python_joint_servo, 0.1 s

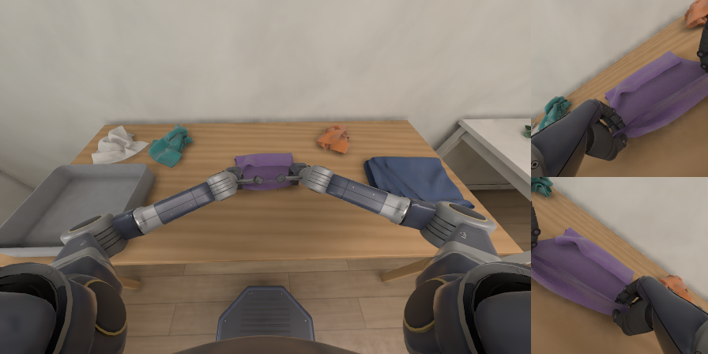R joints 44 62 -101 96 24 -56 68, 545 -111 840, 11 9 -99, 99 6 11, 3, tips 17 44 122, 21 61 125, 4 62 124, -12 58 122, -28 61 109. L joints 42 54 -97 99 14 -69 73, 528 100 839, 12 -8 -99, -99 -9 -11, 7, tips 16 -41 122, 21 -63 126, 4 -64 124, -13 -60 122, -28 -61 109. Torso joints 573. Base. Head 0 52. Camera 110 0 1427, 62 0 -79, 0 -100 0
right.servo_j([0.775, 1.085, -1.759, 1.681, 0.411, -0.986, 1.180])
right.gripper.move(0.003)
right.move_thumb(0.017, 0.044, 0.122)
right.move_index(0.021, 0.061, 0.125)
right.move_middle(0.004, 0.062, 0.124)
right.move_ring(-0.012, 0.058, 0.122)
right.move_little(-0.028, 0.061, 0.109)
left.servo_j([0.730, 0.941, -1.684, 1.734, 0.246, -1.209, 1.279])
left.gripper.move(0.007)
left.move_thumb(0.016, -0.041, 0.122)
left.move_index(0.021, -0.063, 0.126)
left.move_middle(0.004, -0.064, 0.124)
left.move_ring(-0.013, -0.060, 0.122)
left.move_little(-0.028, -0.061, 0.109)
torso.move(0.573)
base.move(0.000, 0.000, 0.000)
head.move(-0.002, 0.902)

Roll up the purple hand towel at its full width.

right.servo_j([0.797, 1.082, -1.752, 1.729, 0.365, -1.004, 1.200])
right.gripper.move(0.000)
right.move_thumb(0.017, 0.051, 0.119)
right.move_index(0.021, 0.054, 0.122)
right.move_middle(0.004, 0.060, 0.123)
right.move_ring(-0.012, 0.059, 0.122)
right.move_little(-0.028, 0.060, 0.109)
left.servo_j([0.741, 0.949, -1.686, 1.778, 0.210, -1.226, 1.298])
left.gripper.move(0.000)
left.move_thumb(0.016, -0.049, 0.119)
left.move_index(0.021, -0.054, 0.123)
left.move_middle(0.004, -0.061, 0.123)
left.move_ring(-0.013, -0.060, 0.121)
head.move(0.000, 0.902)
